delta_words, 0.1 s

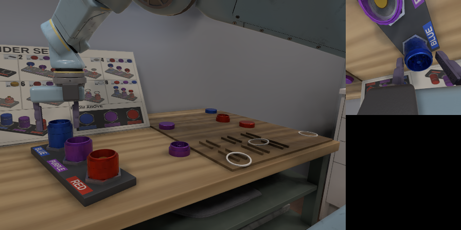R -231 136 511, 0 100 0, -91 0 -41, 62. Base. Camera 206, 1 21 98, 100 -2 0

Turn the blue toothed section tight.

R right 2 away 2 ccw 6 open 1 B500500500
